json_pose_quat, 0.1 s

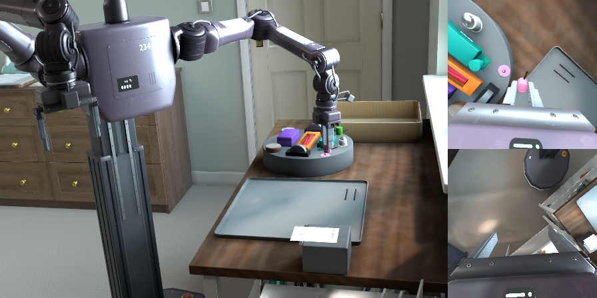R 398 -314 400, 0 0 -100, 0 100 0, 110. L 323 568 129, 0 0 -100, 94 -33 0, 22. Base. Camera 1628 -737 778, -78 53 -33, 58 81 -9
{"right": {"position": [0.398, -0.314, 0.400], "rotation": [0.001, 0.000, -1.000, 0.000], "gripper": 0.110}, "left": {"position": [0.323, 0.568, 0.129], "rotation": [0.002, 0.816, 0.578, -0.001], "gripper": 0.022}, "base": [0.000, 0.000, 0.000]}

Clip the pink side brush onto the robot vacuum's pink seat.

{"right": {"position": [0.399, -0.314, 0.400]}, "left": {"position": [0.291, 0.590, 0.128], "rotation": [0.002, 0.798, 0.603, -0.001], "gripper": 0.000}}
